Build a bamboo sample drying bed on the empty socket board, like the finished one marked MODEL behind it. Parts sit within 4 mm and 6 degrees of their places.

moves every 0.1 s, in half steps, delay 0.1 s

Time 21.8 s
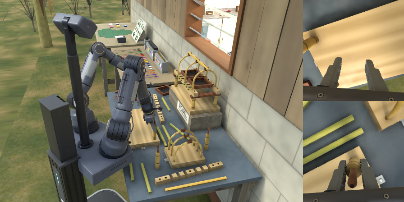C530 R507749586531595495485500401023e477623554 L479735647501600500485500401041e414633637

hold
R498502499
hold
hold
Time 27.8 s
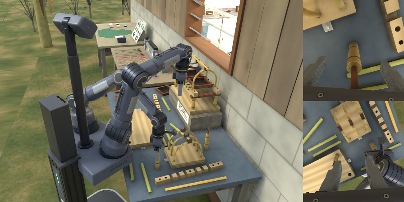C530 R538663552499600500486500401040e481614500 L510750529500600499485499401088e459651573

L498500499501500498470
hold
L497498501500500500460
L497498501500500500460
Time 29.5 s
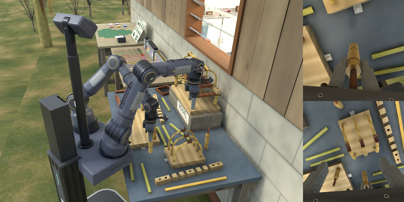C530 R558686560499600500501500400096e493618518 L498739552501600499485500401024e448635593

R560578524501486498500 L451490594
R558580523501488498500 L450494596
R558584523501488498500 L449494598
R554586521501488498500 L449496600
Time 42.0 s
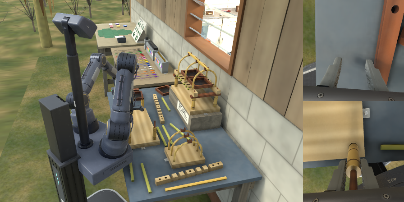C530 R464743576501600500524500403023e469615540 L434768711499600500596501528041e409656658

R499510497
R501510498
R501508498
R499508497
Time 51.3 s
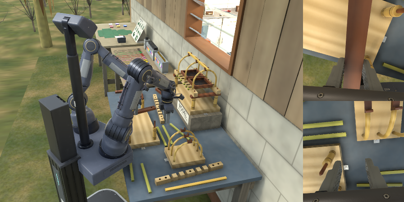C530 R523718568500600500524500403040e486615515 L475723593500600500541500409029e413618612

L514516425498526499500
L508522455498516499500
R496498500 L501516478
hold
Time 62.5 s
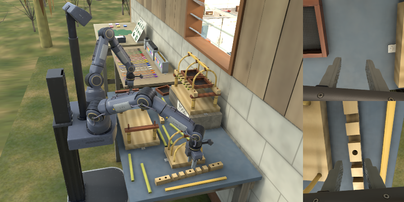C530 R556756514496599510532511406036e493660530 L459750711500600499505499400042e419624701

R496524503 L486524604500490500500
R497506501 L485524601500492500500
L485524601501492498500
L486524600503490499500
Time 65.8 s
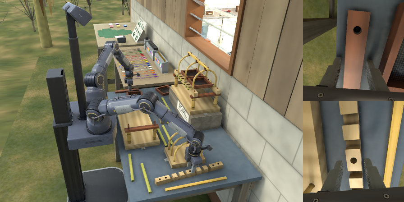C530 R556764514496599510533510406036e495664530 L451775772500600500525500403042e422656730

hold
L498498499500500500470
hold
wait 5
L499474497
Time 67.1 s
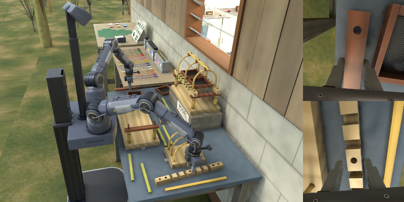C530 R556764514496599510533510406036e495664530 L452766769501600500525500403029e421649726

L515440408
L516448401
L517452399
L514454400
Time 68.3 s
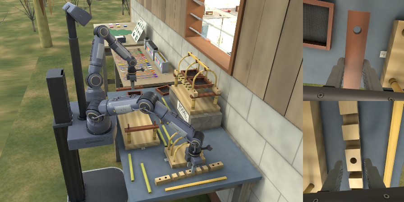C530 R556764514496599510533511406036e495664530 L463735706501600501525501403029e411619694

L516464397
L516466395
L516474401
L512490424
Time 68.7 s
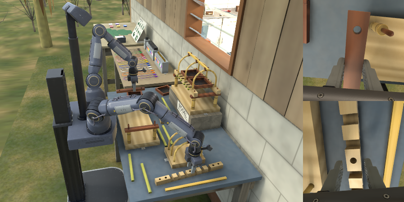C530 R556764514496599510533511406036e495664530 L467728684501600501525501403029e409616689

L507506452
L503510479
hold
hold
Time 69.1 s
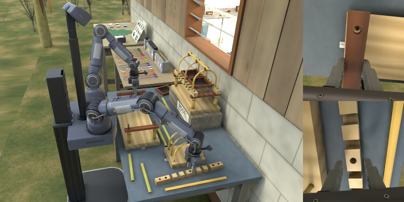C530 R556764514496599510533511406036e495664530 L469727673500600501525500403029e412616687

hold
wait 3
L496500503
hold
hold
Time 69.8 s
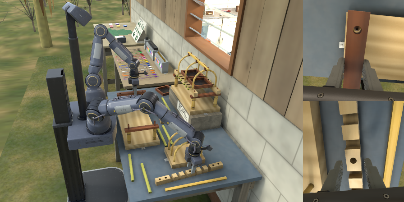C530 R556764514496599510533511406036e495664530 L469728673500600500525500403029e412616687

L499498502
hold
L498502499
L496506498
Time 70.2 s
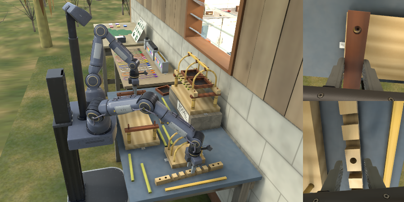C530 R556764514496599510533511406036e495664530 L469728673500600500525500403029e412616687

L496508498
L496508500e509506509
L497510501
L497512501
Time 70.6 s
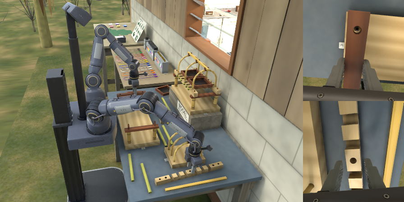C530 R556764514496599510533511406036e495664530 L469730673500600500525500403029e414617688

L498512499
L497510501
L497510501
L497510501
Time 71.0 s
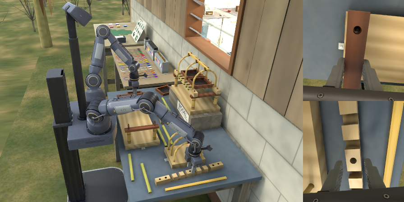C530 R556764514496599510533511406036e495664530 L469732673500600500525500403029e416618689

L497510501
L497508501
L497510501
L499510502
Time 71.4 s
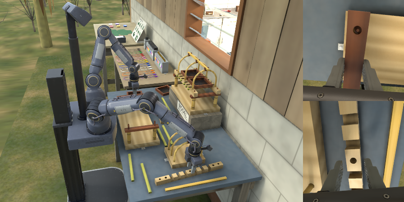C530 R556764514496599510533511406036e495664530 L469735673500600500525500403029e418618689

L499510502
L497510501
L496510500
L498510499
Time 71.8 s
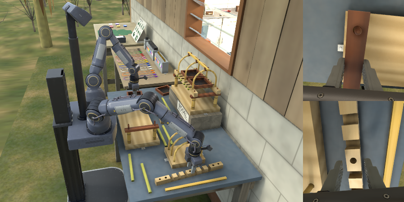C530 R556764514496599510533511406036e495664530 L469737673500600500525500403029e420619689

L498510499
L497510501
L497510501
L497512501
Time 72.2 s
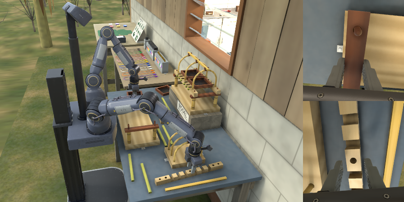C530 R556764514496599510533511406036e495664530 L469740673500600500525500403029e422620689

L497510501
L497510501
L497510501
L499510502
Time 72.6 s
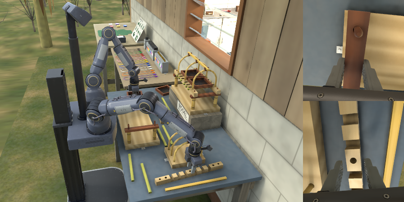C530 R556764514496599510533511406036e495664530 L469742673500600500525500403029e425620689

hold
hold
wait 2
R497508501 L497500501500500500513
R497520501499498497500
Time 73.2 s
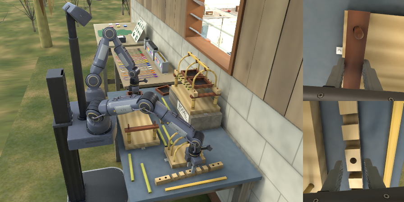C530 R556764514496599510533511406036e495664530 L469743673500600500525500403029e426621689

R497528501
R496528503
R498524504
R497520505
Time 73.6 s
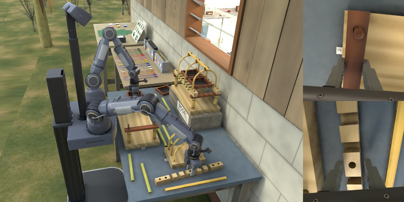C530 R556770514497600510534510406036e496667529 L469743673500600500525500403029e426621689

R496512503
hold
hold
R497498501500500500463
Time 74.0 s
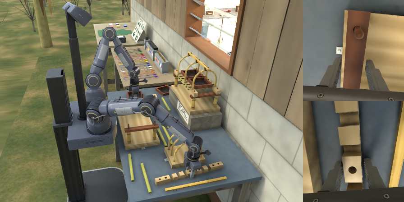C530 R556773515497600510534510406036e497669529 L469743673500600500525500403042e426621689

hold
hold
hold
hold
R499498502
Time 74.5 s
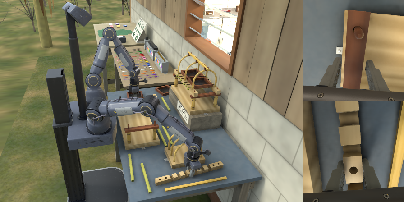C530 R556773515497600510534510406028e497669529 L469743673500600500525500403042e426621689

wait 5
R497496501
hold
hold
R498472499 L497476501
R499446497 L499450502500502500500
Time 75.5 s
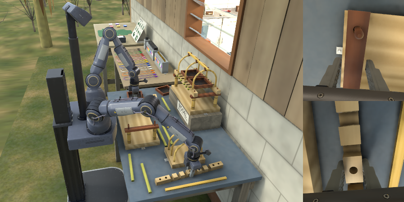C530 R556773515497599510534510406028e497669529 L469743673500600500525500403042e426621689

R498416495 L505422504500510500500
R495400497500498500500 L514412509500518500500
R492388503500496500500 L525424512498526499500
R485390508500494500500 L531450515498534499500
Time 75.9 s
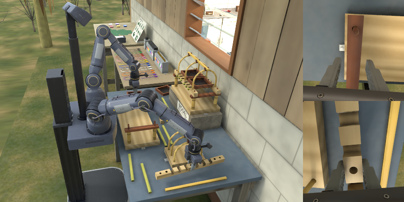C530 R556757514497600509534510406028e493659530 L471729673500600500518500402042e414617689

R480396515502492501500 L534472518500538500500
R473396520502488501500 L534484518500538500500
R466402530500486500500 L532496517500536500500
R457404539500482500500 L533502515500538500500
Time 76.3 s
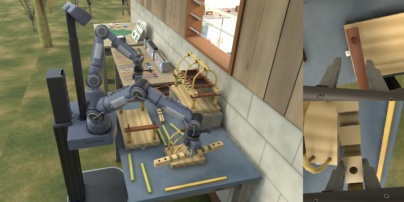C530 R552735516497599510540510409028e485646532 L478721677501600500492500400042e414618690

R450416549499480502500 L532508517500536500500
R444422558499478502500 L534510518500538500500
R439432564500476500500 L534514518500538500500
R433444566502474501500 L533514515501536498500
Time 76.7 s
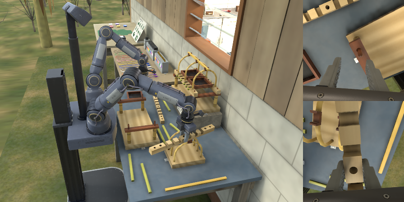C530 R542717526495600508552510415028e473631535 L486723680500600499465499406042e421621692

R428452572502472501500 L533516515501536498500
R427462574500470500500 L533518515500536500500
R426470578500470500500 L533520515500538500500
R428478577501472503500 L532520517500536500500
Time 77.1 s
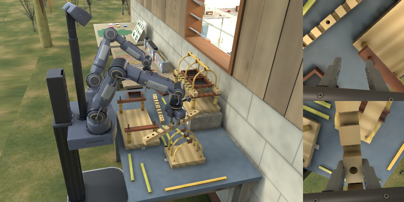C530 R528707541494600508569510428028e458621537 L493726683500600500441499419042e428625695

R427482580501472503500 L533522515501536498500
R426488578500470500500 L534526516499536497500
R425490580500470500500 L534528516498538499500
R425490580502470501500 L532532517500538500500
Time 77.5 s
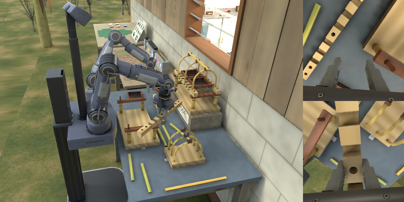C530 R513704557492600506583510444028e446617537 L501731687500600499421500438042e435630698

R428490579502472501500 L533538515501536498500
R425490580502470501500 L533546515501536498500
R425492580500470500500 L533556515500536500500
R425494580500470500500 L533570515500536500500
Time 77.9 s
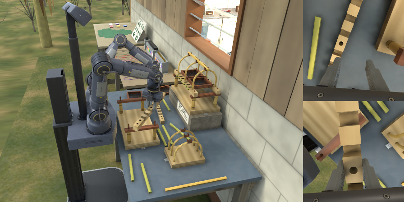C530 R497702574491599504593510464028e438615536 L508740690500600499408499462042e443638701

R425498580501472503500 L529586514501532498500
R425500580501472503500 L520592509501524498500
R428502577500470500500 L511576505500514500500
R428506579500470500500 L504554502
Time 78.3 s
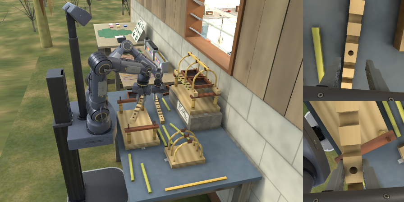C530 R481702591490599502598510484028e437615537 L514757693499600499401499484042e453650704

R427514576502472501500 L500526500
R429522575502472501500 L498506499501500498500
R430534573502472501500 L498498499
R435544571502474501500
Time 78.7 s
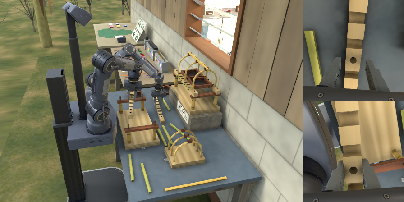C530 R466705607490599499599510506028e442614543 L515765694499600499401499487042e456655705

R446562558502478501500e540504574
R457576544500484500500
R475570524500492500500
R489554508502496501500
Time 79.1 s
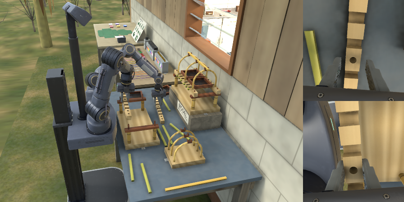C530 R454718620490599498597510522028e450615558 L515765694499600500401499487042e456655705

R497530501
hold
hold
hold
